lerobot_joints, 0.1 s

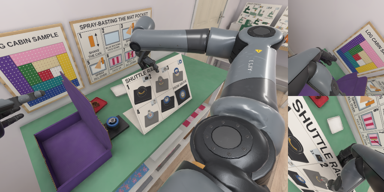R joints 72 98 -73 105 81 -82 11, 513 -507 244, -44 -42 -79, 87 1 -49, 35, tips 17 21 123, 26 72 125, 6 73 124, -15 72 121. L joints 71 63 -47 128 -132 76 -16, 531 -6 349, 53 -78 -32, -66 -62 43, 96, tips 17 13 122, 29 -106 123, 6 -107 125, -18 -107 121. Torso joints 661. Base. Camera 111 -58 603, 54 -52 -66, -69 -72 0
{"right_j1.pos": 71.7, "right_j2.pos": 98.3, "right_j3.pos": -72.8, "right_j4.pos": 105.0, "right_j5.pos": 80.7, "right_j6.pos": -81.8, "right_j7.pos": 11.2, "right_grip.pos": 36, "right_thumb_x.pos": 16.7, "right_thumb_y.pos": 21.3, "right_thumb_z.pos": 123.1, "right_index_x.pos": 25.9, "right_index_y.pos": 72.5, "right_index_z.pos": 124.8, "right_middle_x.pos": 5.6, "right_middle_y.pos": 73.0, "right_middle_z.pos": 124.4, "right_ring_x.pos": -14.9, "right_ring_y.pos": 72.3, "right_ring_z.pos": 121.0, "left_j1.pos": 70.7, "left_j2.pos": 62.9, "left_j3.pos": -47.1, "left_j4.pos": 128.0, "left_j5.pos": -132.0, "left_j6.pos": 75.7, "left_j7.pos": -16.4, "left_grip.pos": 100, "left_thumb_x.pos": 16.9, "left_thumb_y.pos": 12.6, "left_thumb_z.pos": 122.0, "left_index_x.pos": 29.1, "left_index_y.pos": -106.0, "left_index_z.pos": 123.5, "left_middle_x.pos": 5.6, "left_middle_y.pos": -106.9, "left_middle_z.pos": 124.6, "left_ring_x.pos": -18.0, "left_ring_y.pos": -107.0, "left_ring_z.pos": 121.0, "t1.pos": 660.8, "forward.pos": 0.0, "left.pos": 0.0, "turn_left.pos": 0.0}

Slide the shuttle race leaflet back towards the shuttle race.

{"right_j1.pos": 73.2, "right_j2.pos": 96.5, "right_j3.pos": -71.7, "right_j4.pos": 103.6, "right_j5.pos": 81.0, "right_j6.pos": -84.3, "right_j7.pos": 11.2, "right_grip.pos": 36, "right_thumb_x.pos": 16.8, "right_thumb_y.pos": 21.4, "right_thumb_z.pos": 123.1, "right_index_x.pos": 25.8, "right_index_y.pos": 72.3, "right_index_z.pos": 124.8, "right_middle_x.pos": 5.6, "right_middle_y.pos": 73.1, "right_middle_z.pos": 124.4, "right_ring_x.pos": -15.3, "right_ring_y.pos": 72.4, "right_ring_z.pos": 121.0, "left_j1.pos": 70.7, "left_j2.pos": 63.0, "left_j3.pos": -47.1, "left_j4.pos": 128.0, "left_j5.pos": -132.0, "left_j6.pos": 75.7, "left_j7.pos": -16.4, "left_grip.pos": 100, "left_thumb_x.pos": 16.8, "left_thumb_y.pos": 12.6, "left_thumb_z.pos": 122.0, "left_index_x.pos": 29.1, "left_index_y.pos": -105.9, "left_index_z.pos": 123.5, "left_middle_x.pos": 5.6, "left_middle_y.pos": -106.9, "left_middle_z.pos": 124.6, "left_ring_x.pos": -18.0, "left_ring_y.pos": -107.0, "left_ring_z.pos": 121.0, "t1.pos": 660.9, "forward.pos": 0.1, "left.pos": 0.0, "turn_left.pos": 0.0}
